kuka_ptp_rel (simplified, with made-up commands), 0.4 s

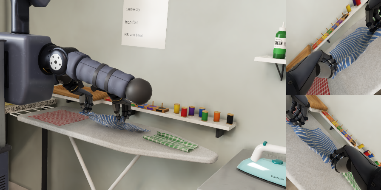R joints 0 79 -23 141 -149 55 -125, 403 -268 971, 11 2 -99, 97 20 11, 0, tips 16 56 118, 28 58 125, 4 58 125, -12 52 122, -28 55 109. L joints 60 15 -86 121 19 -98 82, 421 -56 971, 11 -2 -99, -97 22 -11, 0, tips 19 -47 122, 24 -59 126, 4 -49 122, -13 -51 122, -28 -52 109. Torso joints 761. Base. Camera -926 -1122 1403, 86 47 -19, 49 -87 7

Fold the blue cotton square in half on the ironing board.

R: PTP_REL {A1 8.10, A2 -1.13, A3 0.93, A4 -0.78, A5 10.62, A6 5.33, A7 -5.50}
L: PTP_REL {A1 3.46, A2 -0.98, A3 4.33, A4 -1.51, A5 6.90, A6 -1.24, A7 -2.34}
